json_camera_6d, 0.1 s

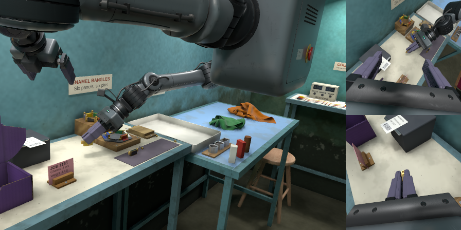R -279 77 972, -71 66 -22, -52 -29 81, 7. L -316 -103 773, -1 45 89, 99 11 -4, 94. Base. Camera 436, 9 -96 -28
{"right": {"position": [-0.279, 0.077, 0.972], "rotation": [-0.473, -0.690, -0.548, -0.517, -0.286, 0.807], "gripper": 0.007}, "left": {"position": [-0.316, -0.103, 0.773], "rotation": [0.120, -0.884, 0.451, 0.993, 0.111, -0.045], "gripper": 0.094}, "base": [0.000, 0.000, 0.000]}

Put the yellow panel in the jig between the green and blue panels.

{"right": {"position": [-0.268, 0.048, 1.001], "rotation": [-0.448, -0.666, -0.597, -0.597, -0.274, 0.754], "gripper": 0.000}, "left": {"position": [-0.315, -0.103, 0.774], "rotation": [0.120, -0.884, 0.451, 0.993, 0.111, -0.045], "gripper": 0.094}, "base": [0.000, 0.000, 0.000]}
